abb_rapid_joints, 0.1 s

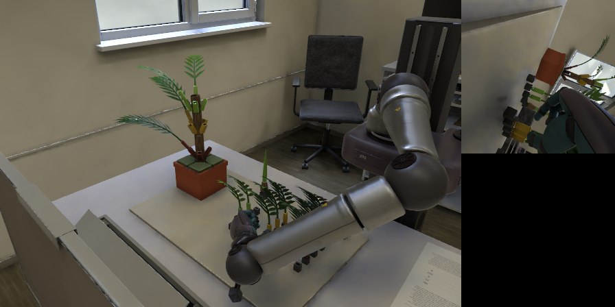R joints -26 97 -56 72 12 84 46, 380 -173 72, -94 0 -34, 0 -100 0, 10, tips 15 29 124, 15 65 125, 6 43 74, -10 40 66, -21 39 60. Torso joints 725. Base. Camera 969 297 673, -64 -63 -45, -70 71 -1
MoveAbsJ [-26.0,97.4,-56.2,72.1,11.9,84.4,46.3], vmax, fine, tool0;
g_MoveTo 10.5;
Set_thumb [15.2,28.8,124.1];
Set_index [15.5,65.0,125.2];
Set_middle [6.2,43.4,73.8];
Set_ring [-9.6,40.3,66.3];
Set_little [-21.1,38.9,59.8];
Set_torso [724.8];
Set_base [0.0,0.0,0.0];

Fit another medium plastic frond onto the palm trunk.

MoveAbsJ [-26.3,97.4,-56.0,73.0,12.0,83.7,46.4], vmax, fine, tool0;
g_MoveTo 10.8;
Set_thumb [14.8,28.2,124.1];
Set_index [14.9,65.4,125.0];
Set_middle [6.1,43.5,74.0];
Set_ring [-9.6,40.3,65.6];
Set_little [-20.9,38.8,59.7];
Set_base [0.0,-0.1,0.0];
